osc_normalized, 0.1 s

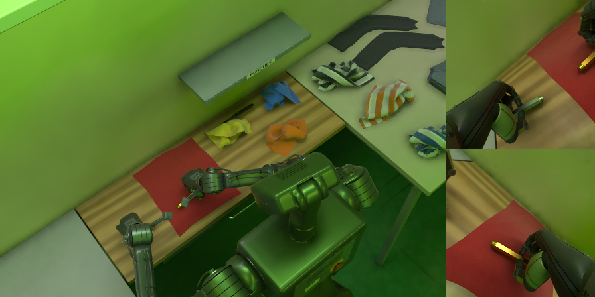R 482 35 820, 0 0 -100, 100 6 0, 3, tips 17 33 107, 18 57 108, 6 45 63, -10 42 56, -22 42 51. L 472 264 832, 0 -1 -100, -100 6 0, 2, tips 18 -34 107, 19 -57 108, 6 -45 62, -10 -43 56, -22 -42 51. Base. Camera -325 439 2433, 46 -31 -83, -62 -79 -5

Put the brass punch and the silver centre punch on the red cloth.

[0.000, 0.009, -0.006, 0.000, 0.001, -0.027, 1.00, 0.000, 0.000, 0.000, 0.000, 0.000, 0.000, 0.000, 0.000, 0.000, 0.000, 0.000, 0.000, 0.000, 0.000, 0.000, -0.009, 0.002, 0.000, 0.005, -0.001, 0.027, 1.00, 0.000, 0.000, 0.000, 0.000, 0.000, 0.000, 0.000, 0.000, 0.000, 0.000, 0.000, 0.000, 0.000, 0.000, 0.000, 0.000, 0.000, 0.000]
